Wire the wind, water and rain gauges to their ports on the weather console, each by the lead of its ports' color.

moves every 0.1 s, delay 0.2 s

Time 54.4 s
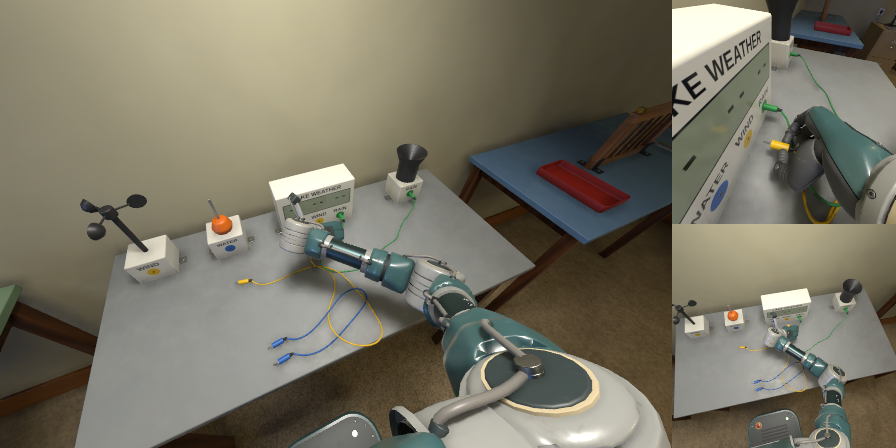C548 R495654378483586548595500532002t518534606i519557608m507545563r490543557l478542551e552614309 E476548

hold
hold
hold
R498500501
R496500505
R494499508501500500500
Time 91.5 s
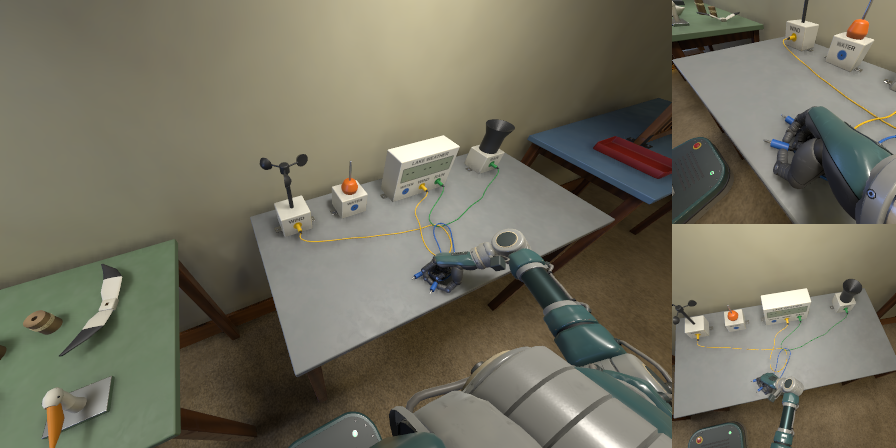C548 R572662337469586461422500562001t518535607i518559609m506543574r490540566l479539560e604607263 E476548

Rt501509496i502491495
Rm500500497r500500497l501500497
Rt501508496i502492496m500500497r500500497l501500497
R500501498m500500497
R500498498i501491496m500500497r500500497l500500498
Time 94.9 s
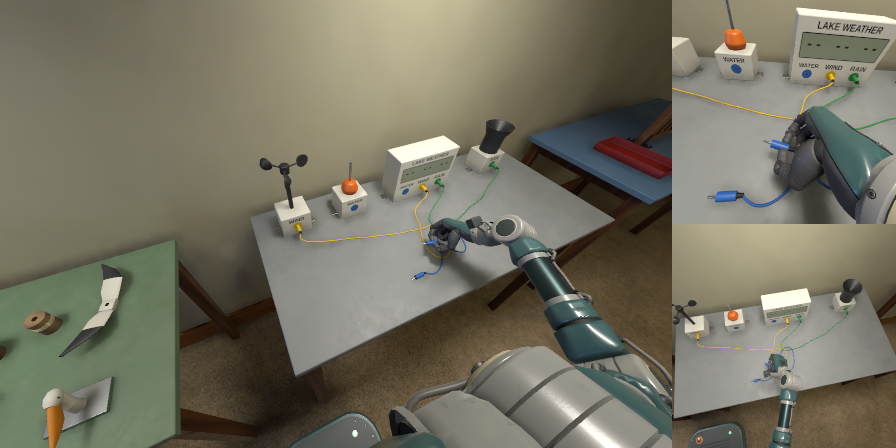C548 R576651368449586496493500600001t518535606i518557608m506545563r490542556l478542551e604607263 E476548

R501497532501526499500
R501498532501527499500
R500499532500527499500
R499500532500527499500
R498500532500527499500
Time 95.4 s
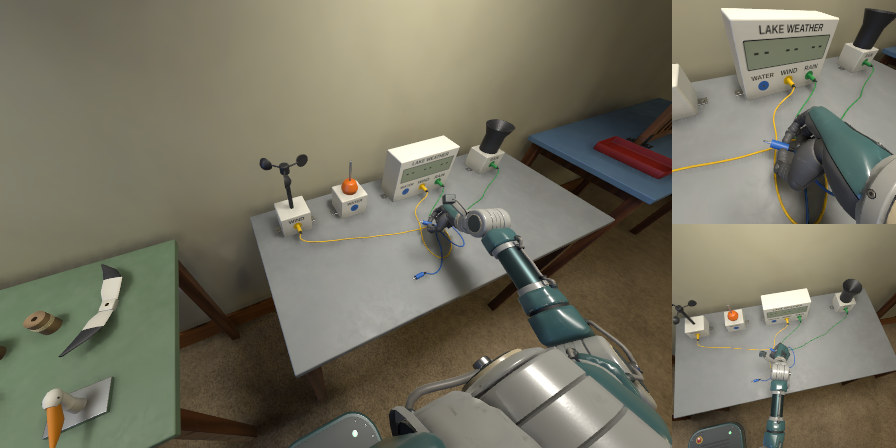C548 R577650387454586521541500591001t518535606i518557608m506545563r490542556l478542551e599611271 E476548

R496501531500527499500
R494503531499527499500
R490506530499527499500
R488507529500525499500
R487507524500517499500
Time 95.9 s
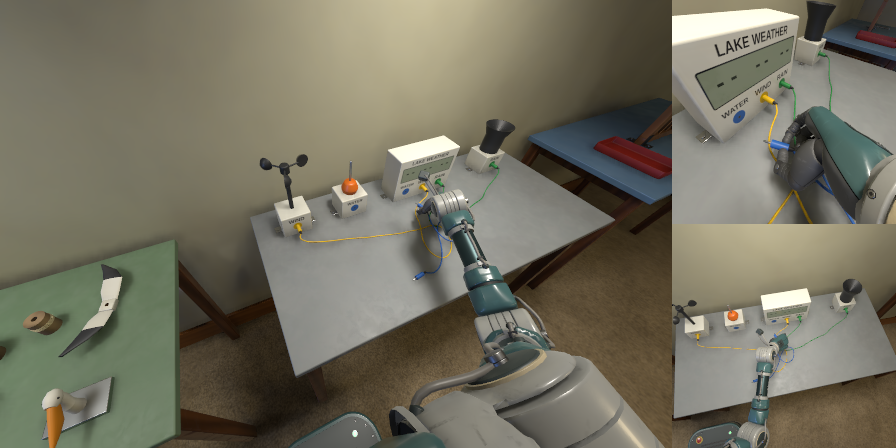C548 R577650406470587540580500561001t518535606i518557608m506545563r490542556l478542551e578620288 E476548

R489506518
R494503509500502500500
R498500501500501500500
hold
hold
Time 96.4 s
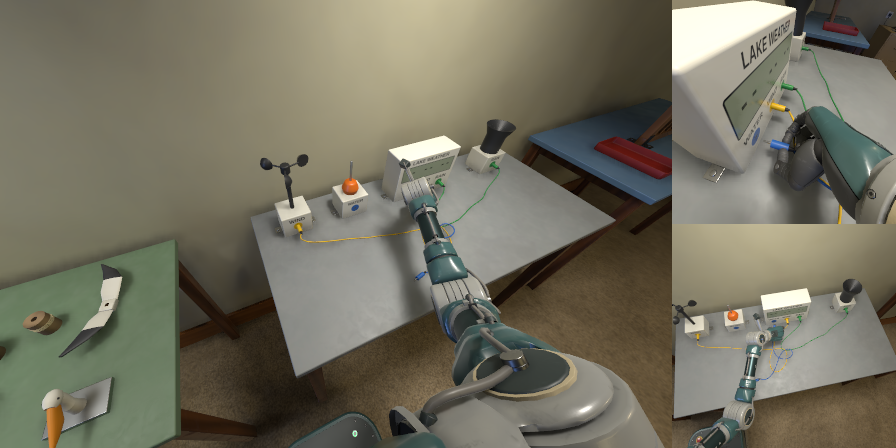C548 R573654418481587546592500539001t518535606i518557608m506545563r490542556l478542551e563618301 E476548

hold
hold
R500499499
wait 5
R500499498
hold
hold
hold
R500498500
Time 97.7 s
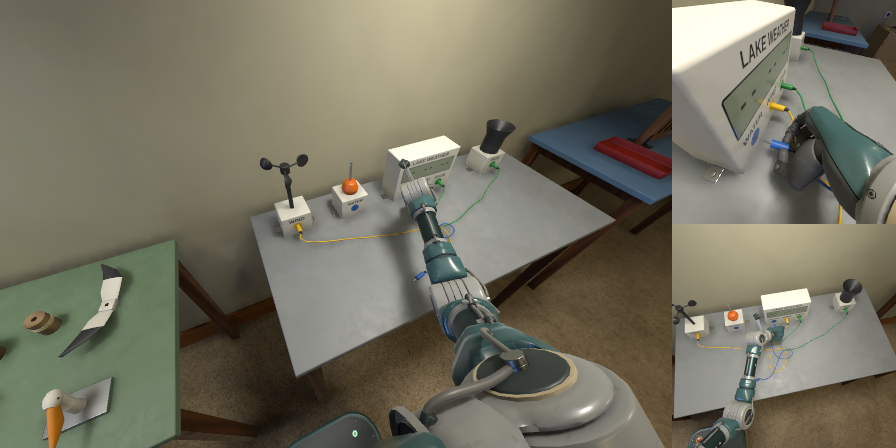C548 R573654418481587546592500538001t518535606i518557608m506545563r490542556l478542551e562618301 E476548

R499498501
R498497503500501500500
R498497504
R498498504
R498499503
R497498503
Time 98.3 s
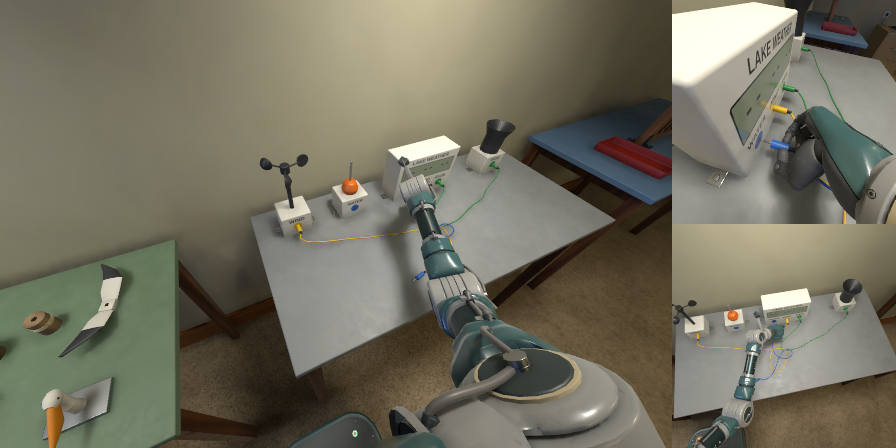C548 R572653420482587546593500537001t518535606i518557608m506545563r490542556l478542551e561617303 E476548

R497499503
R498499502
R499498502
R499498501
hold
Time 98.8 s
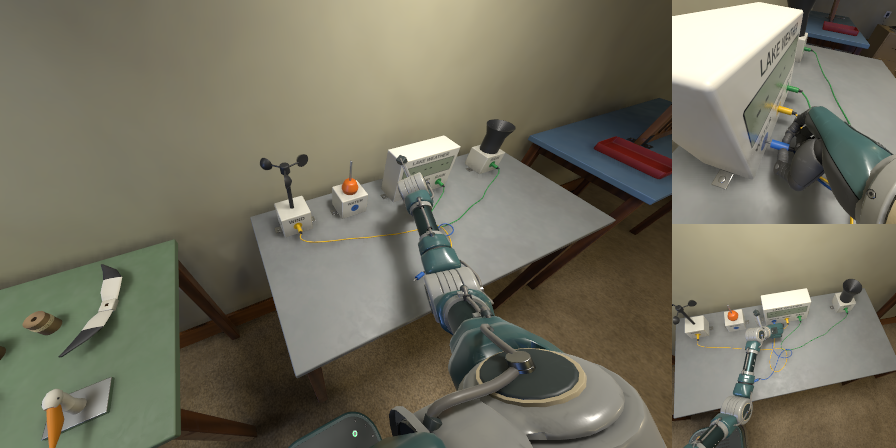C548 R571653422482587546593500537001t518535606i518557608m506545563r490542556l478542551e560615305 E476548

hold
Rt502515492i503486492m500500501r500500501l500500501
R499499500t504522485i505479485
Rt504523485r500501500
R498499501i505478484
R498498501500501500500m500500499l500500499
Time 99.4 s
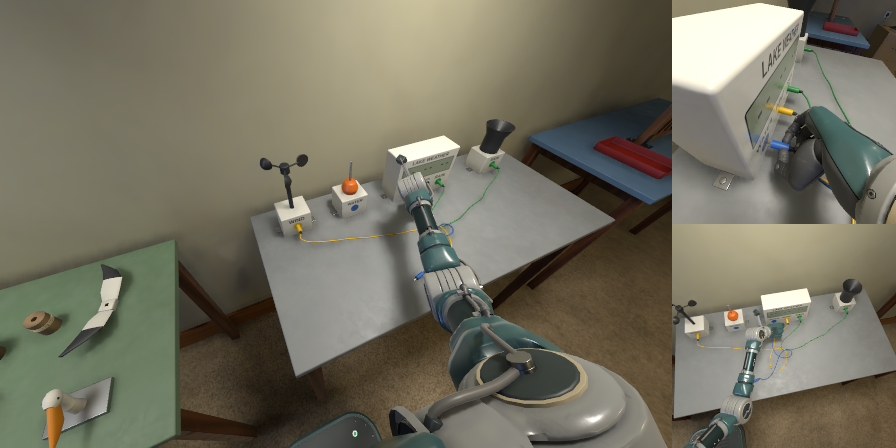C548 R571653422482587546593500537001t517535606i518557608m506545563r490542557l478542551e559615306 E476548

R498498502500502500500
R497498503500503500500
R496497504500504500500
R495497506501505500500
R495497507501505500500
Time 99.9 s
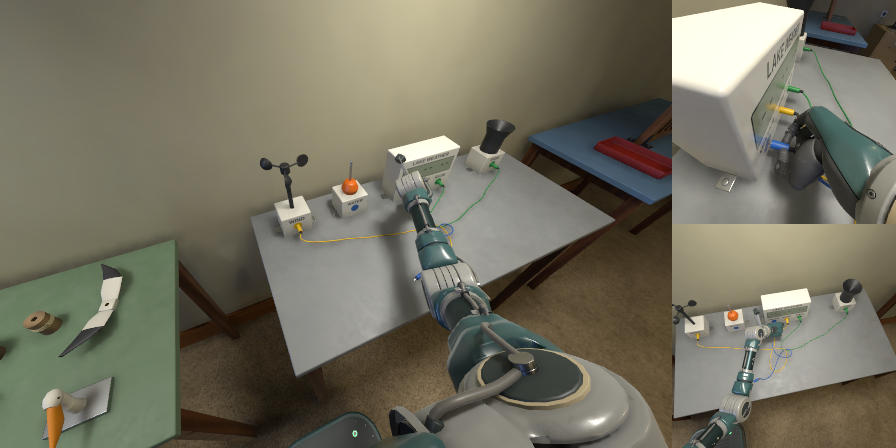C548 R571653423483587546594500535001t517535606i518557608m506545563r490543556l478542551e558614308 E476548

R494497507500505500500
R495496507500505500500
hold
hold
R498496503501498500500
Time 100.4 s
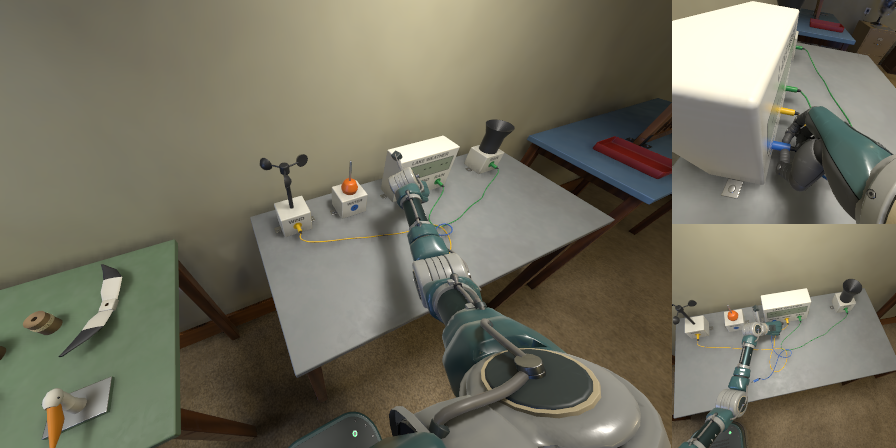C548 R570653425487588547597500526001t515536606i518557608m506545563r490543556l478542551e553611312 E476548

R500497500501497500500
R501498498501497500500
R501498498
R500498498500499500500
hold
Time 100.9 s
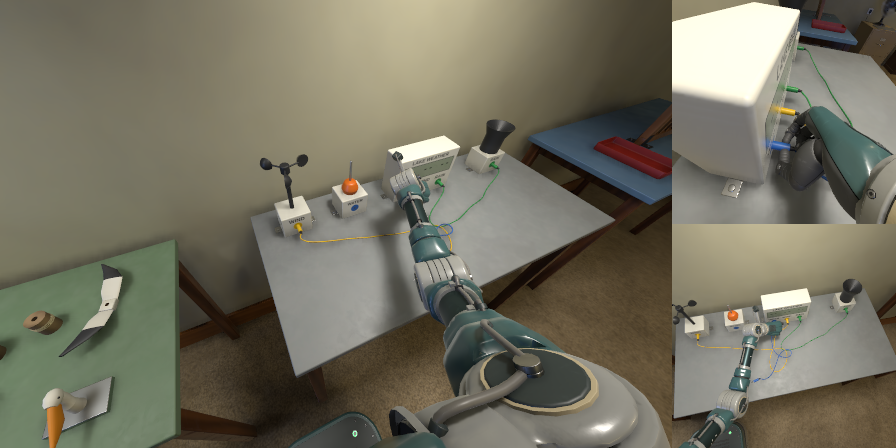C548 R570653425486587547596500529000t515536606i519557608m506545563r490543556l478542551e555612310 E476548

hold
R499498499t504518488i504483488
R499498500t501507497i501493497
Rt500499500i500501500
Rt500499500
R500499499t500498500i500502500
R500498497t500497500i500502500
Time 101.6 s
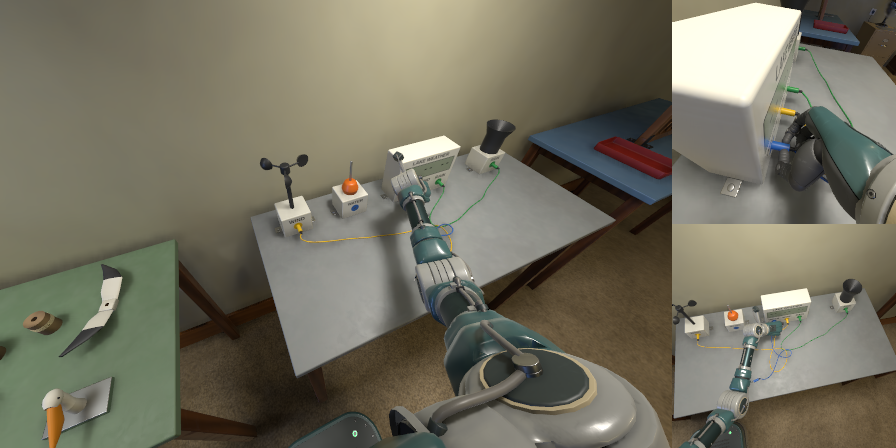C548 R570653425486587547596500530001t516535606i518557608m506545563r490543556l478542551e555612310 E476548

R503492491500499500500t500494500i499507499m500499502r500499501l500499501
R505486484500496500500t501494500i499507499m500499505r500500503
R506486475500488501500t501497500m500499506r500498506l501498505
R504489469500481501500t502500500i500502500m500500506r500499503l501499504e537515466
R503492465501477500500m500500506r500498506l501499506e543511462
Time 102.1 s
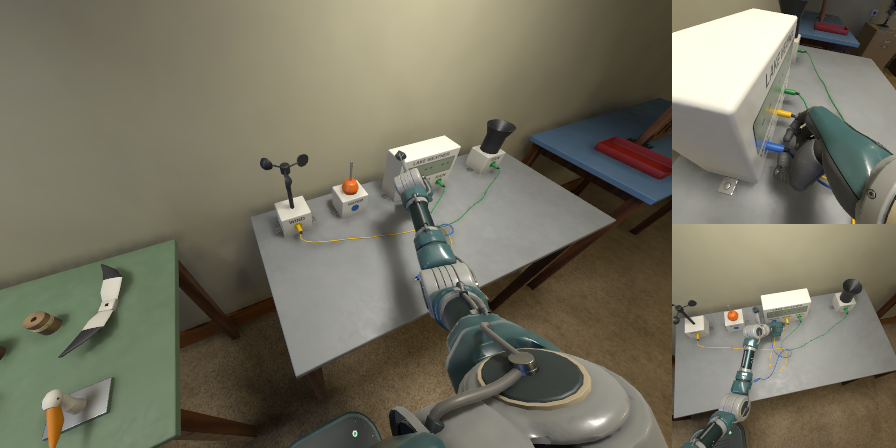C548 R572650421484587547595500532010t516529606i518564608m506544565r490543557l478541551e559615306 E476548

R502495463501475501500m500500505
R501497461500474501500r500499505l501499504
R500498461500474501500m500500502r500500502l500500502
R500499462500474501500
R500500462500474501500
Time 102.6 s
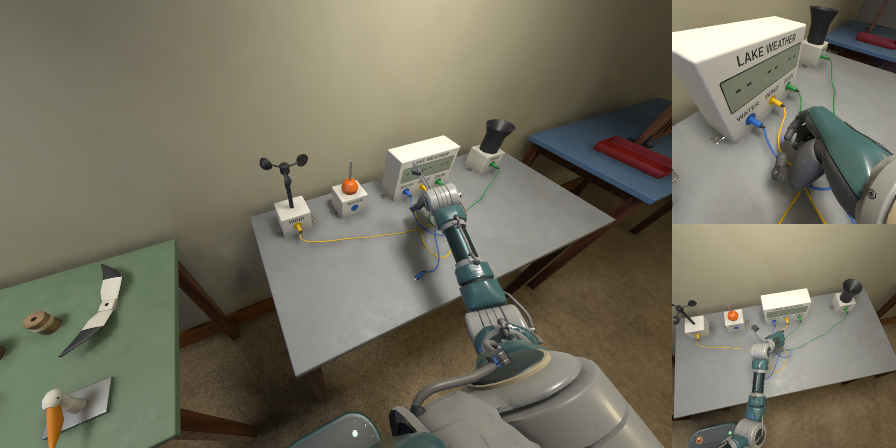C548 R572647403466587537574500568011t517529606i518566608m506544573r490540565l479539559e580620286 E476548

R500500462501474501500
R500500462501475501500
R500499462500475501500
R499499463500475501500
R499501463500475501500
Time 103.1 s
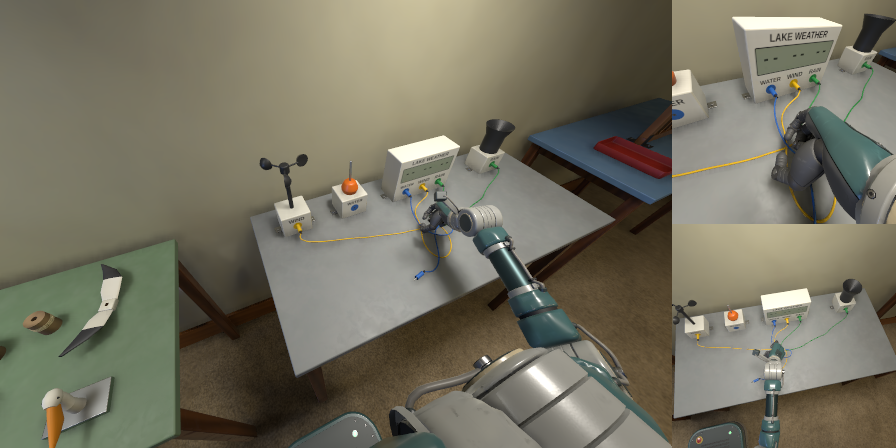C548 R571647383453586518534500594011t517529606i518566608m506544574r490540566l478539560e598613268 E476548

R499502463500474501500
R499503463500474501500
R499504463500475501500
R499507464500476501500
R499509467500477501500
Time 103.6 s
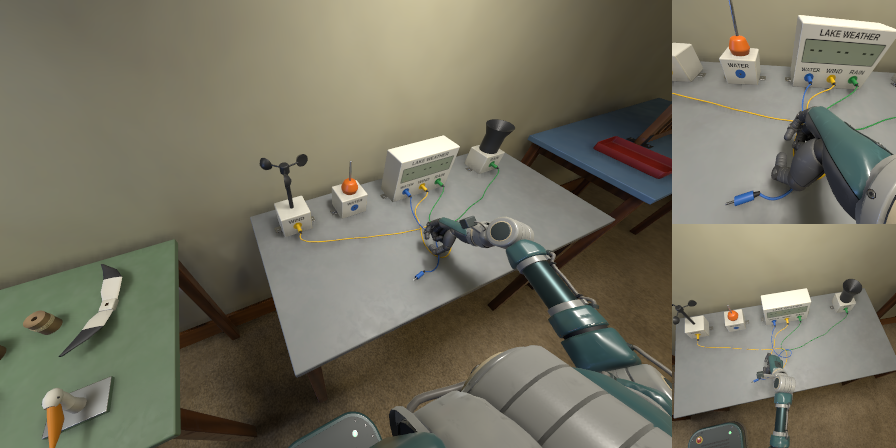C548 R570648362450586494488500599011t518529606i518566608m506544574r490540566l478539560e606606259 E476548

R500509474500481501500
R500507482499487500500
R499503491499493500500
hold
hold
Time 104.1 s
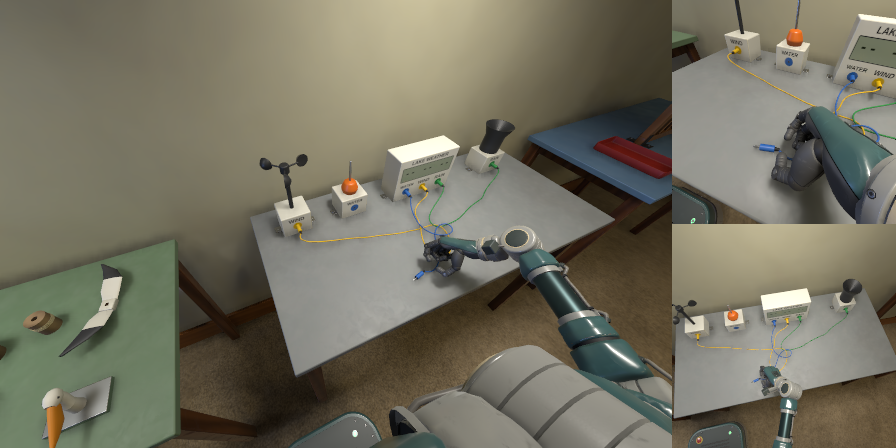C548 R571652346454586476453500588011t518529606i518566608m506544574r490540566l478539560e606606256 E476548

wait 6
R499500499
hold
hold
R499500500
hold
R499500499
R495502499501497500500
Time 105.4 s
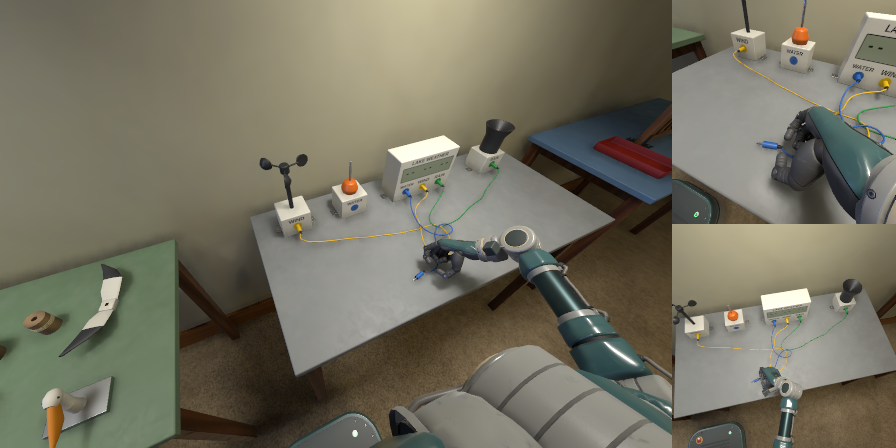C548 R571653346455585475451500587011t518529606i518566608m506544574r490540566l478539560e606606256 E476548

R491506500501493500500
R487511501500490499500
R485515501500489499500
R488515499500492500500
R493513498
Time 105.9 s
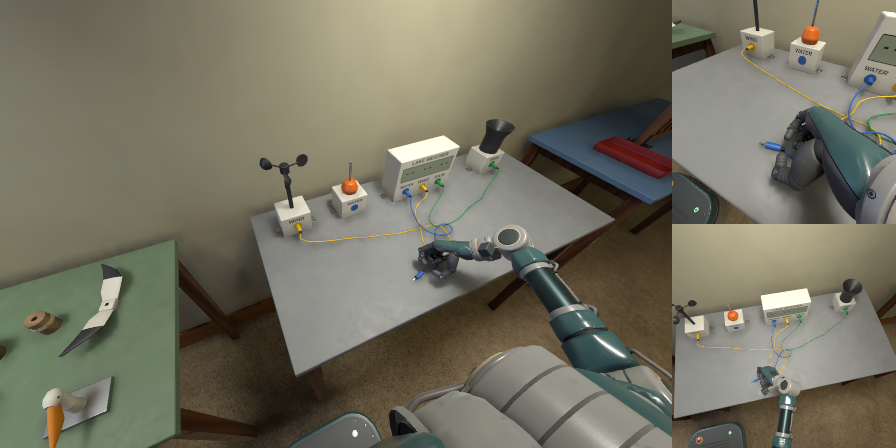C548 R568656346458586471443500582011t518529606i518566608m506544574r490540566l478539560e605607260 E476548

R496510498
R498507498
R499504499
hold
hold
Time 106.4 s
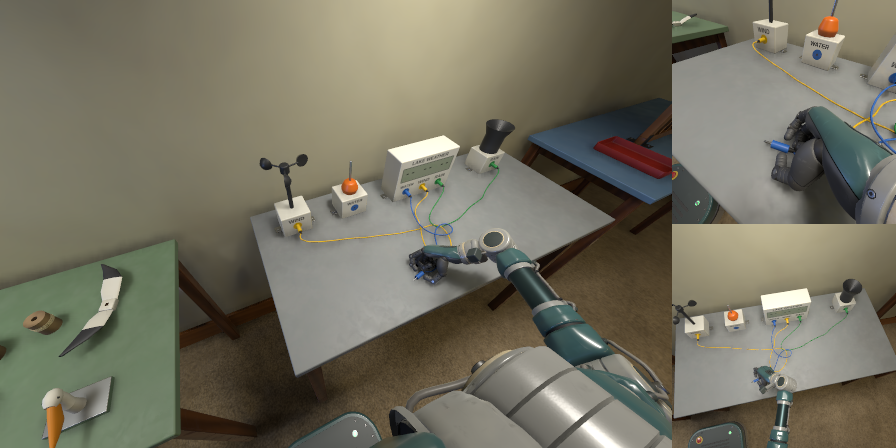C548 R564662346460586468437500578011t518529606i518566608m506544574r490540566l478539560e603609263 E476548

hold
Ri499500500
Rt499499500
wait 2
Rt499504501i500496501
Rt500504501
R500501498t500504500i501495500
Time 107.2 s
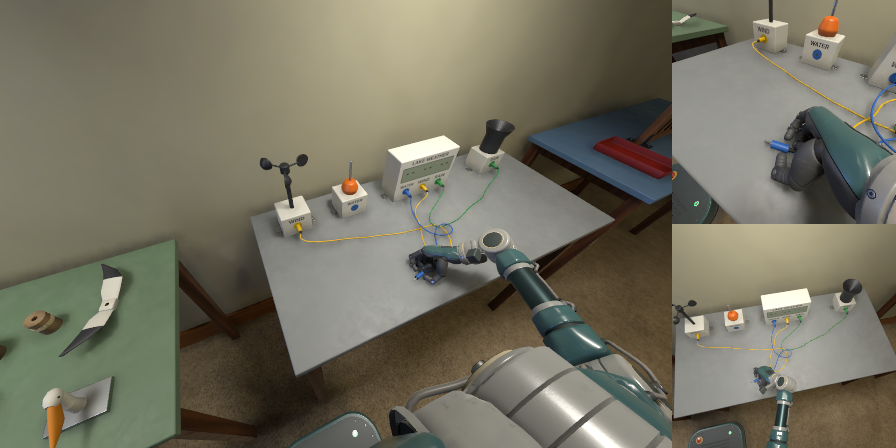C548 R564662346460586468438500578011t518528606i518565607m506544574r490540566l478539560e603609263 E476548

Rt500503500i501495500
Ri501495500
Rt499502500i500495500
Rt499503500i500495500
Rt500501499i500498499
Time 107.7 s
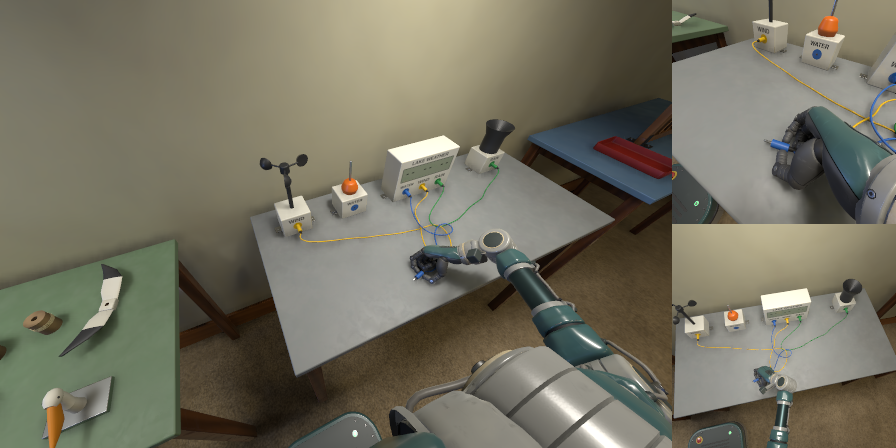C548 R564662346460586468438500578003t518533606i519559608m506544574r490540566l478539560e603609263 E476548

Rt500504497i501496497m500500497r500500498l501500498
Rt501508495i502493495r500500497
Rm500500497l501500497
R500499499t500508497i501491497m500500497r500500497
R499497499t500507498i501492497m500500497r500500497l501500497
R499493499t500506498i501493497m500500497
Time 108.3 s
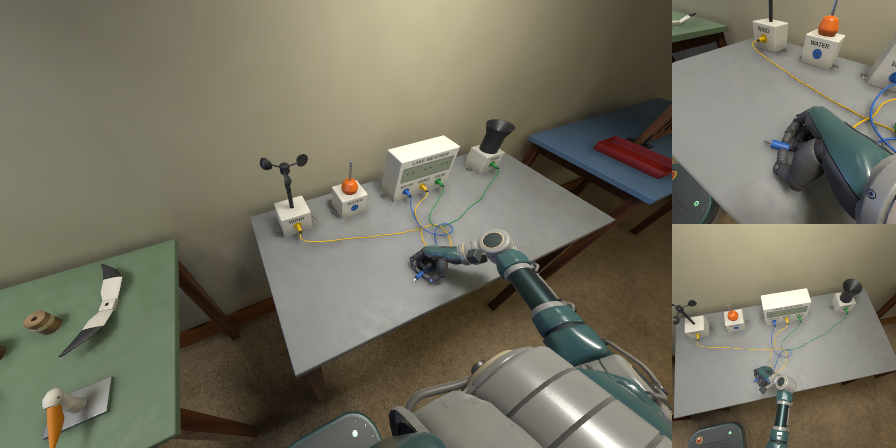C548 R564663346460586468438500578001t518534605i519557607m507544571r490541563l479539557e603609263 E476548

R500488499t501503499i501496498m500500497r500500497l500500498
R500482499m500500497l500500498
R499480499m500500497r499500497
R499481499t500503498i500496498m500500497r499501498l500501498
R499487499
